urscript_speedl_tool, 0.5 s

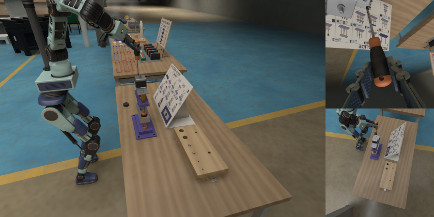R -143 229 968, 46 62 64, -81 -1 59, 31. Base. Camera 699, 0 53 85, 100 0 0

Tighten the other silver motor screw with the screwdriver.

speedl(in_tool([0.004, 0.000, 0.004, -0.01, -0.01, -0.01]), a=5)
rq_move(219)
set_base([0.000, 0.000, 0.000])
